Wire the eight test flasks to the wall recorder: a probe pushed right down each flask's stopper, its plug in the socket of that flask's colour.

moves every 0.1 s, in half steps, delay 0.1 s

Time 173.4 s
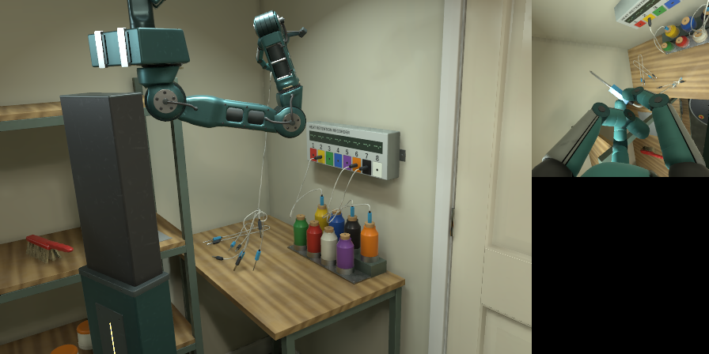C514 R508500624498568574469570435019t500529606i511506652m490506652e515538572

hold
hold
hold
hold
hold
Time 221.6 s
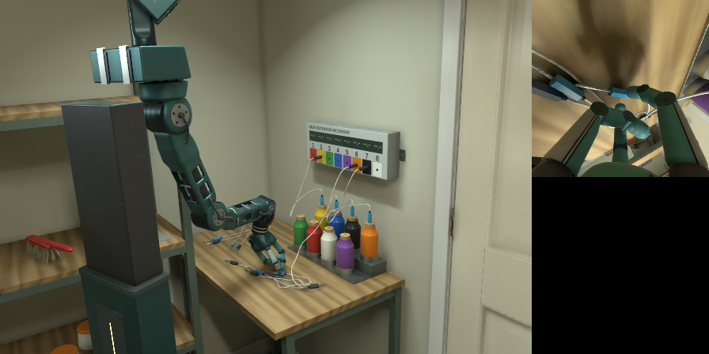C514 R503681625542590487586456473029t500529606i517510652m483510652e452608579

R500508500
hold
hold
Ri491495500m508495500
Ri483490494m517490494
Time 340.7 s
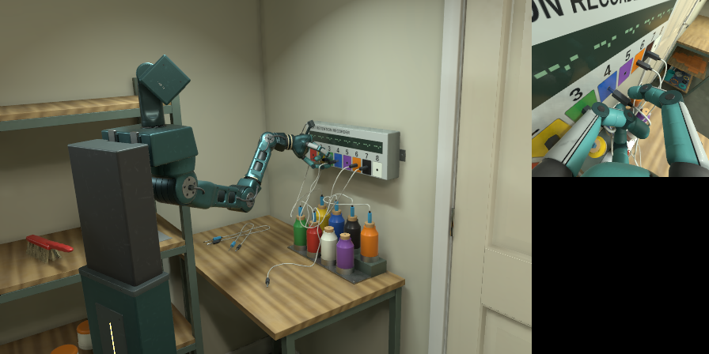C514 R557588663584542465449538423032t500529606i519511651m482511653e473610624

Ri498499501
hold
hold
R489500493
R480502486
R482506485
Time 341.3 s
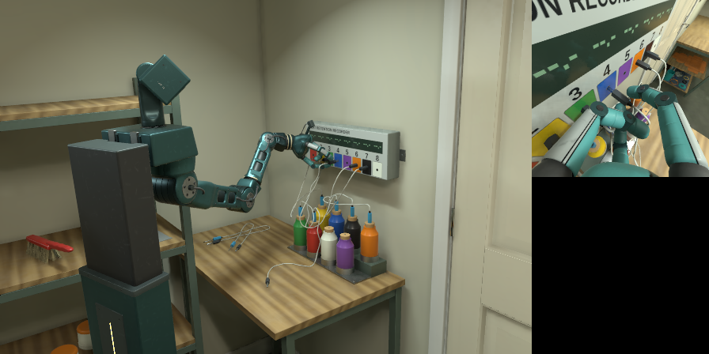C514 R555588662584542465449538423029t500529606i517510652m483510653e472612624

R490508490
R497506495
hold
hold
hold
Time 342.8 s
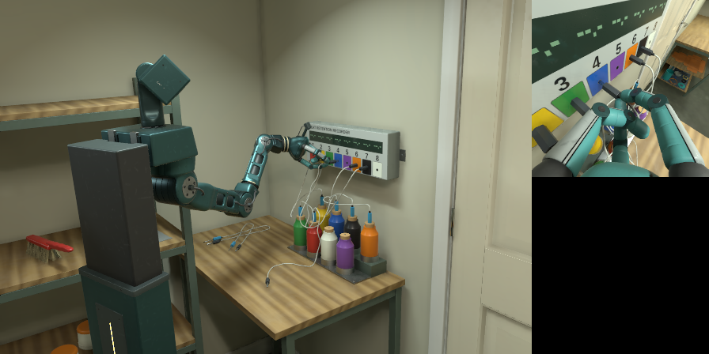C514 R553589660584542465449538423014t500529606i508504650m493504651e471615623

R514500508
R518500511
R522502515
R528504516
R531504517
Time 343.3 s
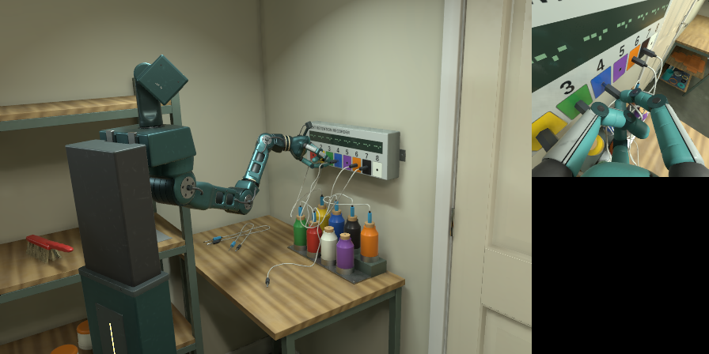C514 R555589661583543464448538423015t500529606i507504650m492505651e473612624

R533504518
R531504517
R522504515
R522504515502498499500
hold
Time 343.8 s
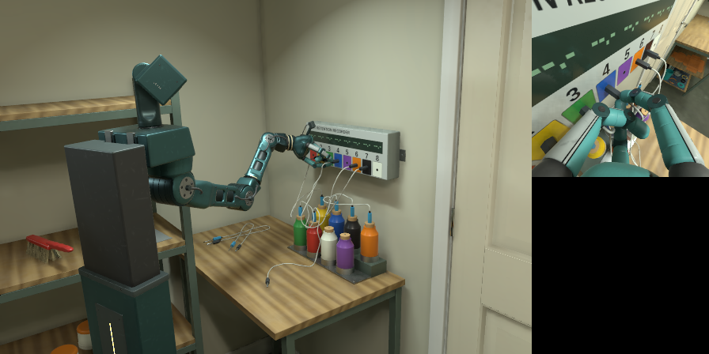C514 R557589663583543464447538424015t500529606i507504650m491505651e474609624

hold
R506504503
R493504495
R492504493
hold
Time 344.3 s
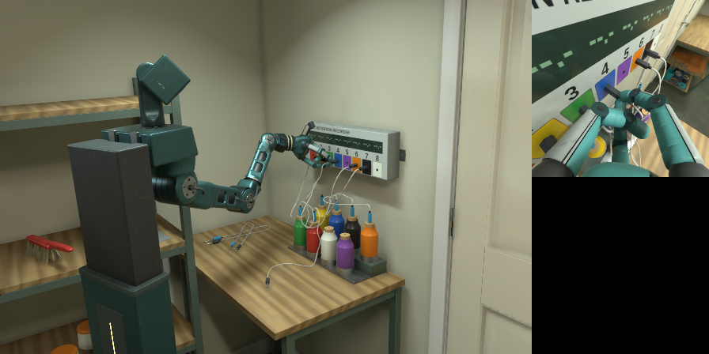C514 R557589662583543465448538423014t500529606i506504650m492505651e473612624

hold
hold
Ri501501499m503498496
Ri511506499m489506499
hold
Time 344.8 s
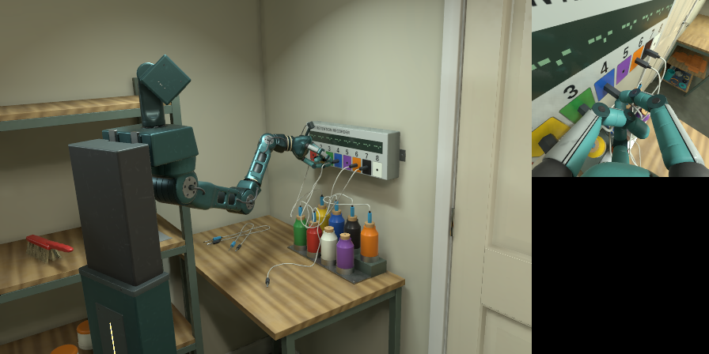C514 R556589662583543465448538423015t500529606i507504648m491505649e473612624

Ri511506498m489506498
Ri508505503m493504502
Ri503502504m499501503
Ri500500504m501499503
Ri498499502
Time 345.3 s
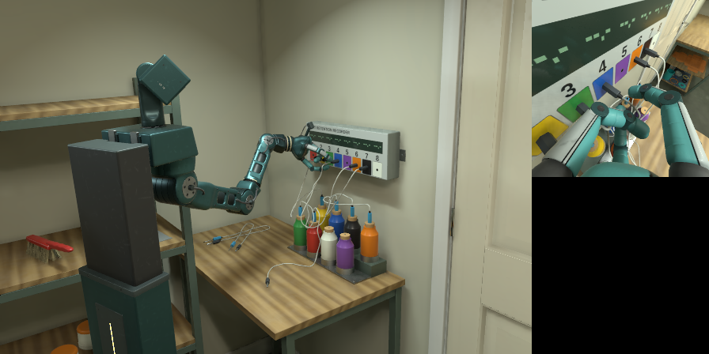C514 R556590662583543465448538423032t500529606i519511652m481511652e473612623

Rm502499501
hold
hold
R491492508
R479484512
R464480518
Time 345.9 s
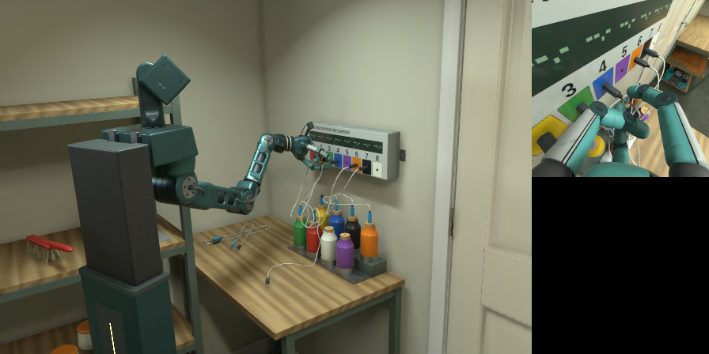C514 R555588663583543465448538423030t500529606i518510652m483510653e472611625

R452478513
R439480491
R434486466
R455494470
hold
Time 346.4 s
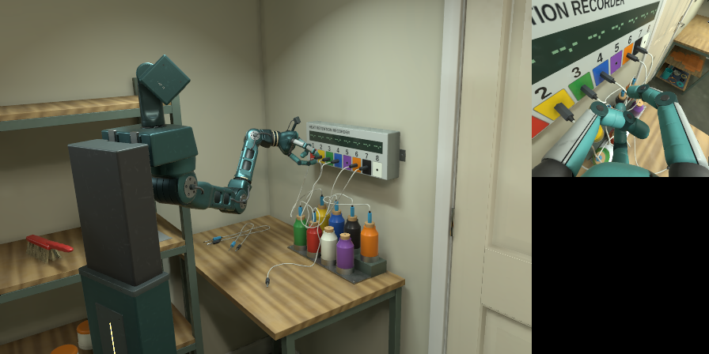C514 R540584661584543466449539423030t500529606i518510652m483510653e465615626

hold
R503502501
hold
R500494500
R500484500e500484500
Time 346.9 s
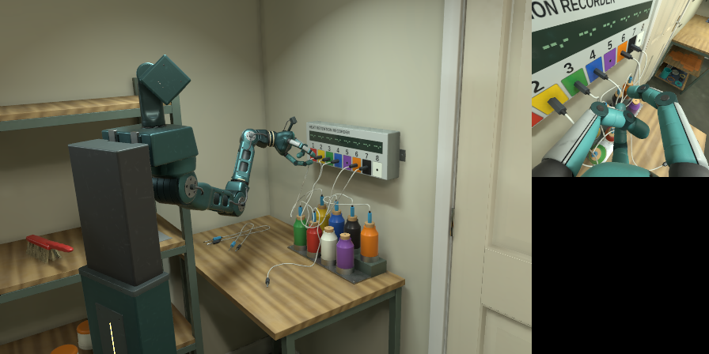C514 R540584660583543465448538423030t500529606i518510652m483510653e465614626

R500472500e500472500
R500464500e500464500
R500456500e501458502
R500450500e501454502
R499452498e501454502
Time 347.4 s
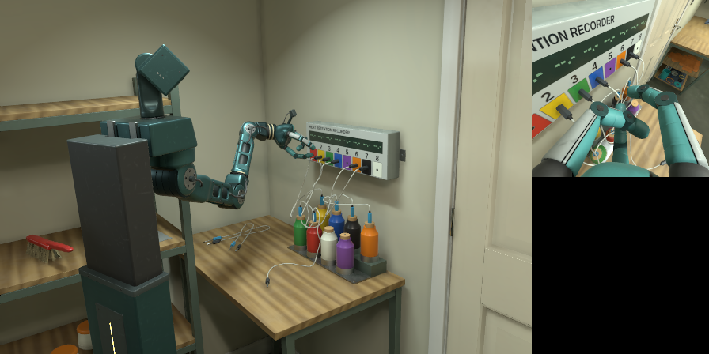C514 R540574660583543465448538423030t500529606i518510652m483510653e465604627

R500458500e500458500
R500460500e500460500
R500462500e500462500
R500464500e499464498
R500462500e499460498
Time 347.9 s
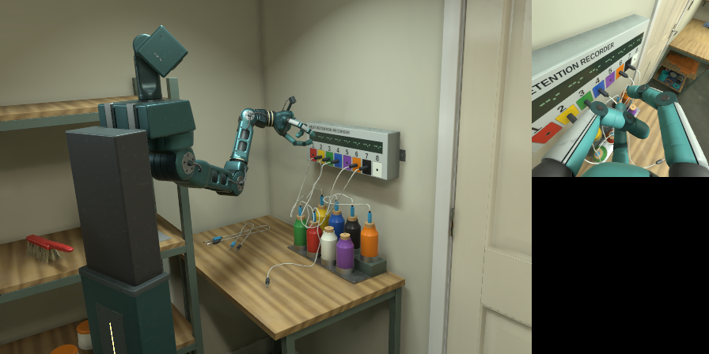C514 R540563660583543465448538423030t500529606i518510652m483510653e465593627

R500458500e500458500
R500458500e500460500
R500460500e500460500
R500458500e500458500
R500458500e500458500
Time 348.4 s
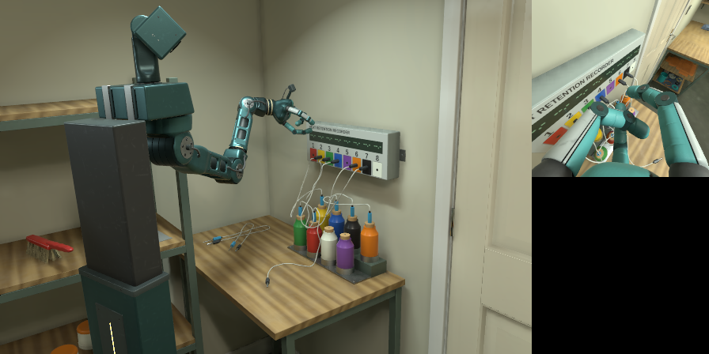C514 R540552660583543465448538423030t500529606i518510652m483510653e465582627

R500460500e500460500
R500460500e500460500
R500460500e500460500
R500460500e500462500
R499464498e500464500
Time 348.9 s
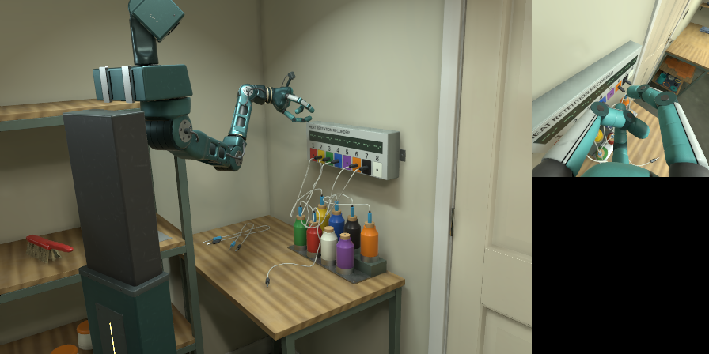C514 R540541660583543465448538423030t500529606i518510652m483510653e465571627

R499466498e499466498
R500472500e498468497
R500482500e498478497
hold
hold
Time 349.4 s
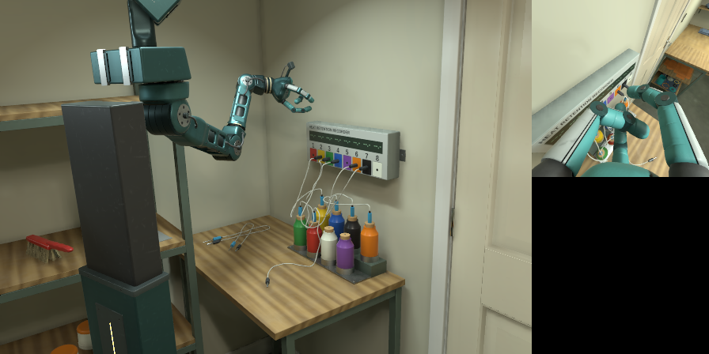C514 R540534660583543465448538423030t500529606i518510652m483510653e464565626

hold
hold
hold
R496514498491494501500
R495532496480488502500
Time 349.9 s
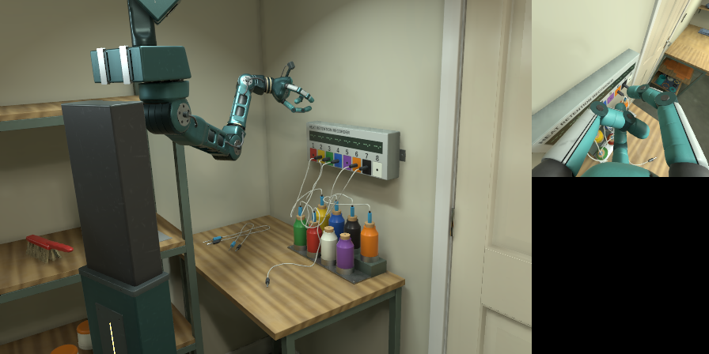C514 R539535660584542466450536422030t500529606i518510652m483510653e464566626

R492552493470480503500
R488564491463474503500
R486576487455470503500
R485582486453466502500
R482584485450464501500
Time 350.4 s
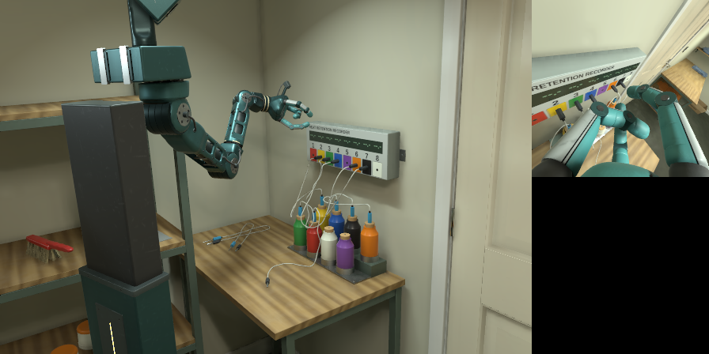C514 R536553658591533474471504404030t500529606i518510652m483510653e460583616

R481582483451462498500
R481582483451462498500
R482582480451462498500
R481582479452460497500
R479580480454460496500
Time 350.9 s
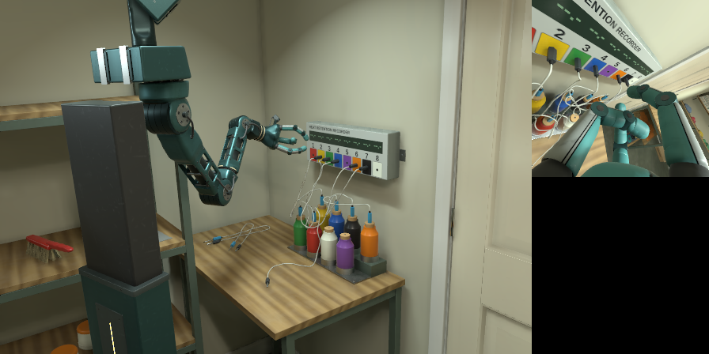C514 R531575654597524495505460409030t500529606i518510652m483510653e455599598

R478580478454460496500
R479580475454460496500
R476580474454460496500
R476580474454458496500
R476578474456458495500
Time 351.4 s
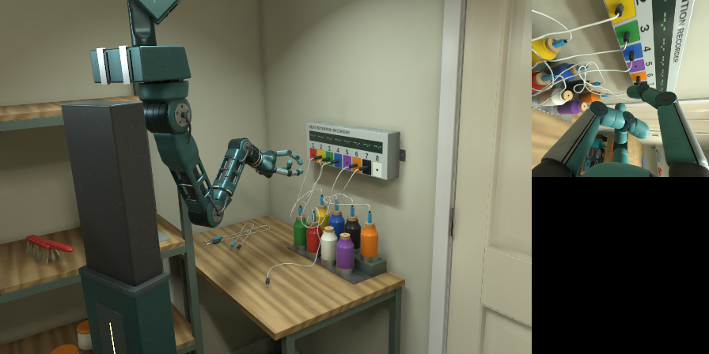C514 R525596648594524522533426441030t500529606i518510652m483510653e448609580

R475578473459458496500
R474578471460458498500
R473580469460456498500
R473580469460456498500
R472578468462456499500
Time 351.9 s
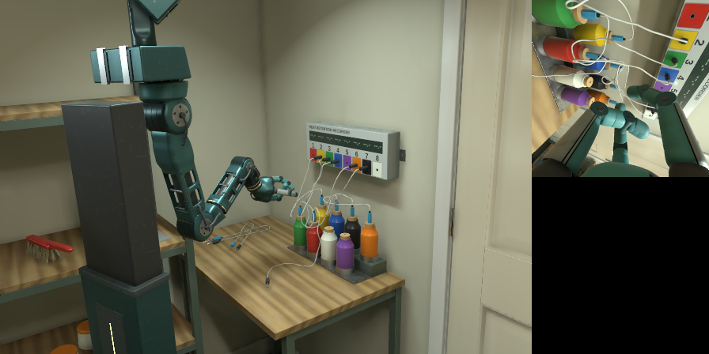C514 R517618641581535547545411489030t500529606i518510652m483510653e442613566

R472578468463456500500
R471576466465456499500
R471574466468454500500
R470576464467454503500
R470574464467454503500
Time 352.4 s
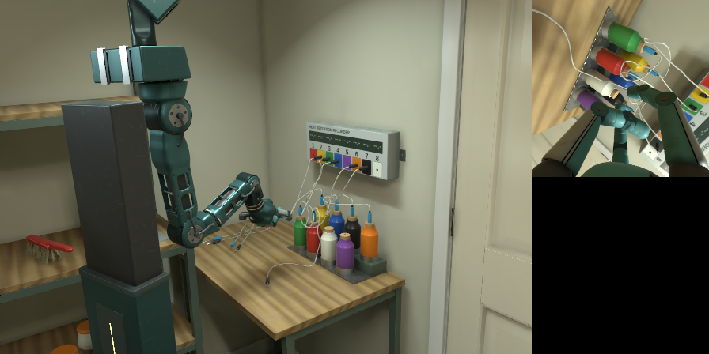C514 R509639632557553563540415535030t500529606i518510652m483510653e437613559

R469574462470452503500
R470572460471452505500
R469572458472452507500
R470568460474452508500
R472564459475450509500
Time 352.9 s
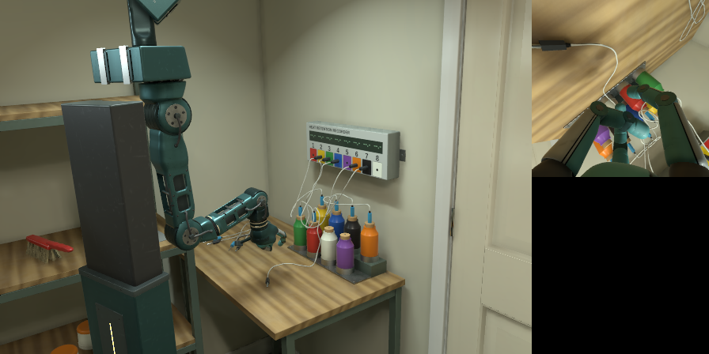C514 R499659622525572565520430569030t500529606i518510652m483510653e436614558

R474554462477454508500
R479544468483464507500
R487538482490478506500
R493536492
R496522498
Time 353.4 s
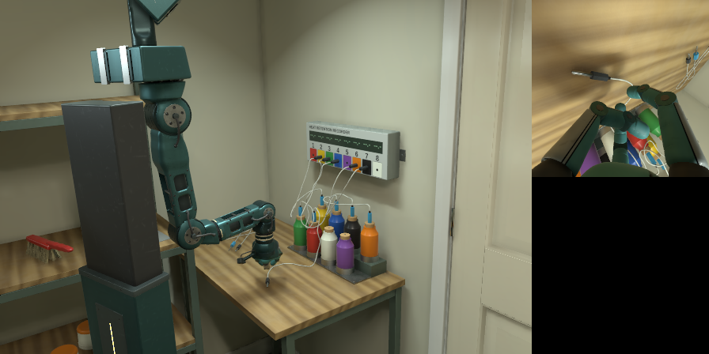C514 R494672615503581559503441580030t500529606i518510652m483510653e438613559

hold
hold
hold
hold
R500510493
R498520485498498501500
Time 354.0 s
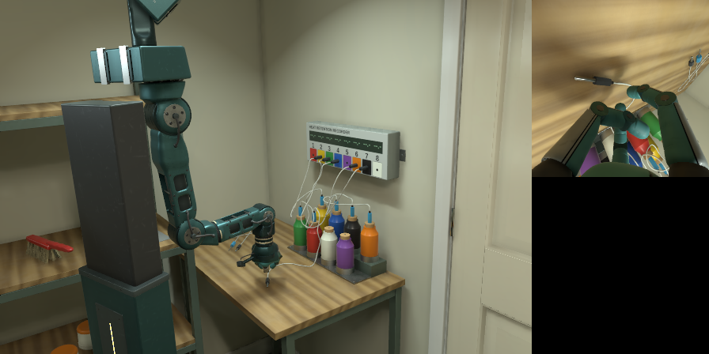C514 R494673614503581559503441581030t500529606i518510652m483510653e437613559

R498524480
R499524482500498500500
R500526484
R500528488
R499524494
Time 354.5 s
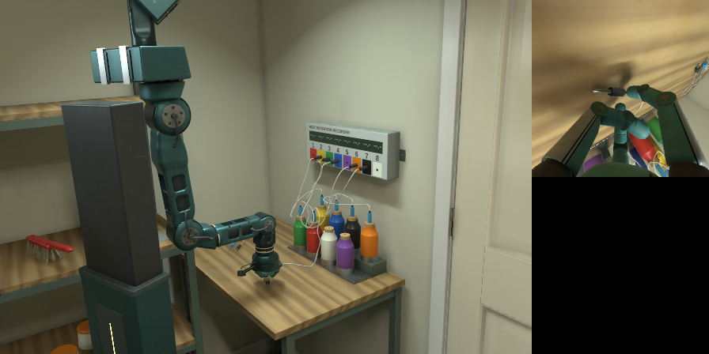C514 R493680609502581559502441581030t500529606i518510652m483510653e436614558

R499518498
hold
hold
hold
R500500500i483490494m518490493
hold
